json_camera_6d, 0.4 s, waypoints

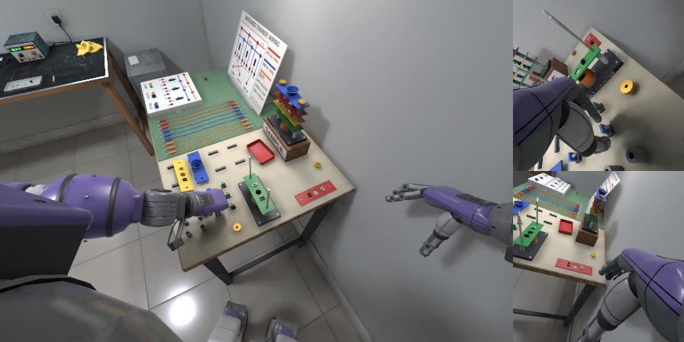R 322 109 419, -17 59 79, -16 -80 57, 96, tips 15 -12 123, 21 106 124, 4 106 125, -13 107 122. L -125 125 617, -11 37 92, -90 35 -25, 14, tips 15 -26 124, 15 -67 126, 6 -44 74, -10 -40 66. Base. Camera 605, 0 -58 -82
{"right": {"position": [0.322, 0.109, 0.419], "rotation": [-0.972, 0.030, -0.233, -0.162, -0.804, 0.572], "gripper": 0.096, "thumb": [0.015, -0.012, 0.123], "index": [0.021, 0.106, 0.124], "middle": [0.004, 0.106, 0.125], "ring": [-0.013, 0.107, 0.122]}, "left": {"position": [-0.125, 0.125, 0.617], "rotation": [0.413, 0.862, -0.295, -0.904, 0.349, -0.247], "gripper": 0.014, "thumb": [0.015, -0.026, 0.124], "index": [0.015, -0.067, 0.126], "middle": [0.006, -0.044, 0.074], "ring": [-0.010, -0.040, 0.066]}, "base": [0.000, 0.000, 0.000]}

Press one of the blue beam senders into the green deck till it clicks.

{"right": {"position": [0.322, 0.109, 0.419], "rotation": [-0.972, 0.030, -0.233, -0.162, -0.804, 0.573], "gripper": 0.096, "thumb": [0.015, -0.012, 0.123], "index": [0.021, 0.106, 0.124], "middle": [0.004, 0.106, 0.125], "ring": [-0.013, 0.107, 0.122]}, "left": {"position": [-0.125, 0.127, 0.621], "rotation": [0.414, 0.861, -0.295, -0.904, 0.350, -0.246], "gripper": 0.014, "thumb": [0.014, -0.026, 0.124], "index": [0.015, -0.068, 0.125], "middle": [0.006, -0.044, 0.074], "ring": [-0.010, -0.040, 0.067]}, "base": [0.000, 0.000, 0.000]}
